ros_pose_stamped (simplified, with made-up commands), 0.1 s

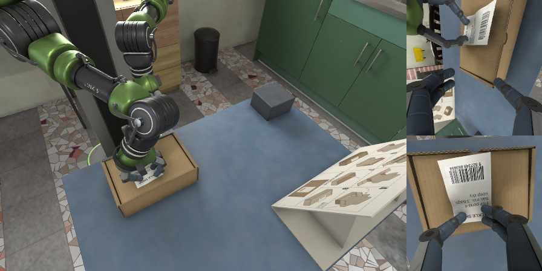R 510 -27 97, -15 15 -98, 4 99 14, 26, tips 0 -23 146, 12 20 147, -12 20 147. L 404 70 143, 71 -2 -70, -70 1 -71, 70, tips 0 44 145, 12 -43 146, -12 -43 147. Base. Camera 852 -83 640, -53 36 -77, 53 85 3
right_pose: {position: {x: 0.5100, y: -0.0271, z: 0.0967}, orientation: {x: -0.014, y: -0.994, z: -0.073, w: 0.075}}
right_gripper: {position: 0.0258}
right_thumb: {thumb_x: 0.0000, thumb_y: -0.0225, thumb_z: 0.1464}
right_index: {index_x: 0.0115, index_y: 0.0204, index_z: 0.1468}
right_middle: {middle_x: -0.0115, middle_y: 0.0204, middle_z: 0.1467}
left_pose: {position: {x: 0.4037, y: 0.0697, z: 0.1433}, orientation: {x: -0.645, y: 0.659, z: -0.277, w: 0.270}}
left_gripper: {position: 0.0696}
left_thumb: {thumb_x: 0.0000, thumb_y: 0.0440, thumb_z: 0.1451}
left_index: {index_x: 0.0115, index_y: -0.0428, index_z: 0.1463}
left_middle: {middle_x: -0.0115, middle_y: -0.0427, middle_z: 0.1466}
base: {forward: 0.0000, left: 0.0000, turn_left: 0.000}

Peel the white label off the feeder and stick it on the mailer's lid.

right_pose: {position: {x: 0.5074, y: -0.0283, z: 0.0859}, orientation: {x: -0.013, y: -0.994, z: -0.079, w: 0.078}}
right_gripper: {position: 0.0375}
right_thumb: {thumb_x: 0.0000, thumb_y: -0.0340, thumb_z: 0.1495}
right_index: {index_x: 0.0115, index_y: 0.0206, index_z: 0.1465}
right_middle: {middle_x: -0.0115, middle_y: 0.0206, middle_z: 0.1463}
left_pose: {position: {x: 0.4247, y: 0.1302, z: 0.1497}, orientation: {x: -0.660, y: 0.670, z: -0.242, w: 0.239}}
left_gripper: {position: 0.0702}
left_thumb: {thumb_x: 0.0000, thumb_y: 0.0442, thumb_z: 0.1451}
left_index: {index_x: 0.0115, index_y: -0.0432, index_z: 0.1463}
left_middle: {middle_x: -0.0115, middle_y: -0.0432, middle_z: 0.1465}
